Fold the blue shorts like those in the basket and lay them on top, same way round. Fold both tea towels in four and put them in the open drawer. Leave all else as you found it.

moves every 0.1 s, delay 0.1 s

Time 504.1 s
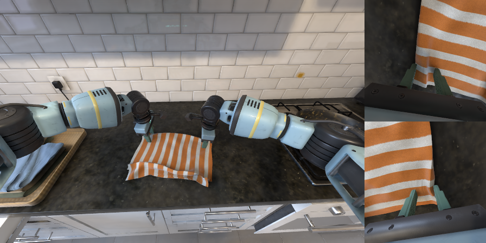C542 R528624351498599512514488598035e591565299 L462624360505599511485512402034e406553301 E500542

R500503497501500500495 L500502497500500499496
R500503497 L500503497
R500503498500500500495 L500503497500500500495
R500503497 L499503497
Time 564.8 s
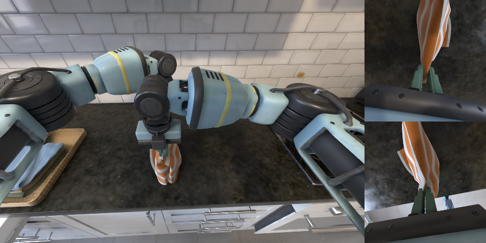C542 R486593314500600505600500502004e563545305 L485592357500600495400500498012e430537306 E500542

L500500500
hold
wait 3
L500500500500500500510
L500500500500500500503
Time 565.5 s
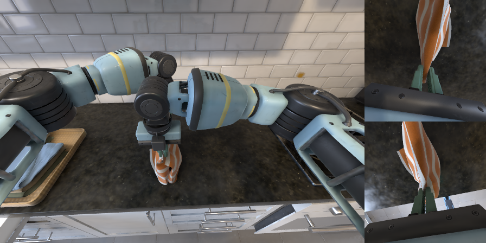C542 R486593314500600505600500502004e563545305 L485593357500600495400500498012e430538306 E500542

L500500500500500500513
hold
hold
hold
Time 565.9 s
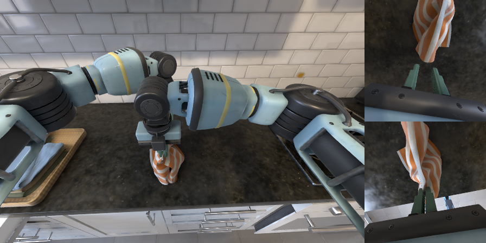C542 R486593314500600505600500502004e563545305 L485593357500600495400500498031e430538306 E500542

L500500500500500500515
hold
hold
hold
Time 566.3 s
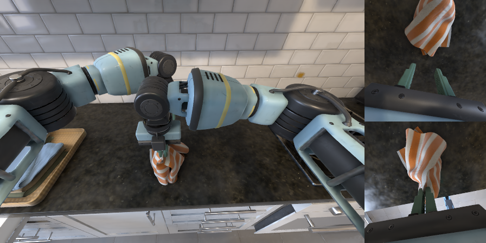C542 R486593314500600505600500502004e563545305 L485593357500600495400500498046e430538306 E500542

L500499500500500500503
R500498501 L499493500
R501497501500501500500 L497486501500500500503
R502494502 L495478502
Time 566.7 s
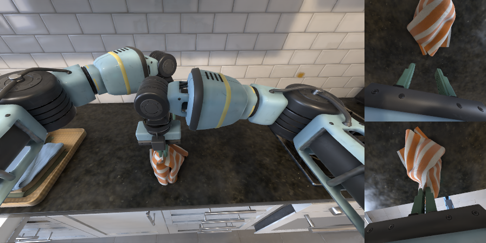C542 R486592314500600505600500502004e563544305 L485590357500600495400500498052e430536306 E500542

R502493503499501500500 L494474502500499500503
R502491504 L493474503
R503491504 L491479502499499500500
R503491504499500500500 L488485501499493500500e494490497
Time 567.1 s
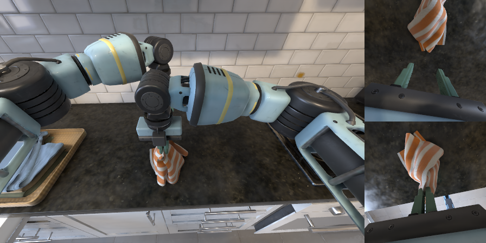C542 R487589315500600504600500501004e563543305 L482580359500600495400500497055e429532305 E500542

R503491504498500500500 L485492499499485499500e488492498
R502490503498500500500 L479495497498481499500
R503489503498500499500 L474496495498481499500
R503487503498499499500 L469495493499481499500
